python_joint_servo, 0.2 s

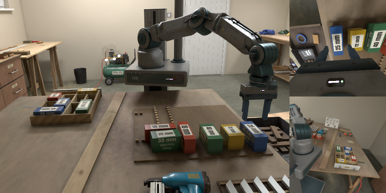R joints -53 71 -28 45 28 69 17, 573 481 116, 0 0 -100, 26 -97 0, 63. Torso joints 588. Base. Camera 1426 272 485, -92 -21 -34, -21 98 -3
arm.servo_j([-0.927, 1.234, -0.493, 0.785, 0.497, 1.212, 0.299])
arm.gripper.move(0.063)
torso.move(0.588)
base.move(0.000, 0.000, 0.000)

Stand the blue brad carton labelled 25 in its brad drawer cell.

arm.servo_j([-0.926, 1.242, -0.491, 0.783, 0.498, 1.206, 0.299])
